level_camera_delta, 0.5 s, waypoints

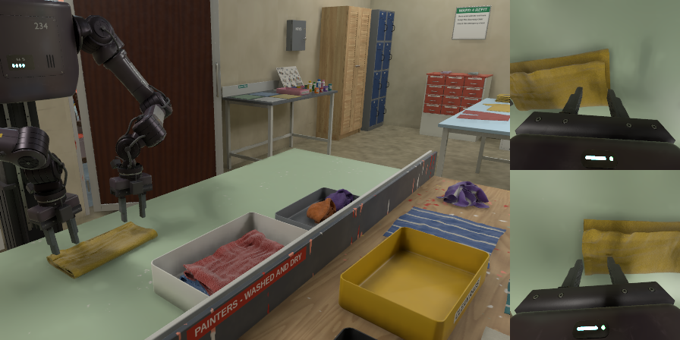R -488 492 888, 8 100 4, 50 -7 87, 46. L -365 493 1062, -1 100 -8, 75 6 66, 46. Base. Camera 562, 0 31 95, 100 0 0

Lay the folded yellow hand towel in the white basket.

R504505498508517501500 L504505497500481508500 B500501500
